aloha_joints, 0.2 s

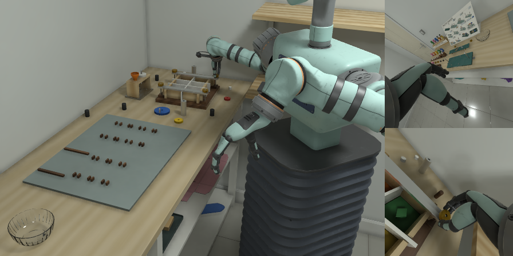R joints -37 39 63 88 56 -111 109, -55 -762 90, 0 2 -100, -67 -74 -1, 24, tips 12 21 104, 20 57 106, 5 57 105. L joints 72 88 -44 113 108 -93 73, 483 315 361, 0 0 -100, -100 0 0, 81, tips 13 10 103, 18 -89 104, 3 -90 105. Torso joints 294. Base. Camera 876 921 828, -38 -79 -48, -91 42 2
[1.255, 1.537, -0.761, 1.974, 1.887, -1.624, 1.280, 1.00, 0.013, 0.010, 0.103, 0.018, -0.089, 0.104, 0.003, -0.090, 0.105, -0.641, 0.687, 1.093, 1.534, 0.971, -1.932, 1.899, 0.30, 0.012, 0.021, 0.104, 0.020, 0.057, 0.106, 0.005, 0.057, 0.105, 0.294, 0.000, 0.000, 0.000]

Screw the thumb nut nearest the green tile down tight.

[1.254, 1.537, -0.761, 1.974, 1.887, -1.624, 1.280, 1.00, 0.013, 0.010, 0.103, 0.018, -0.089, 0.104, 0.003, -0.090, 0.105, -0.776, 0.640, 1.090, 1.588, 1.002, -1.552, 1.414, 0.35, 0.013, 0.019, 0.104, 0.020, 0.060, 0.106, 0.005, 0.059, 0.105, 0.294, 0.000, 0.000, 0.000]
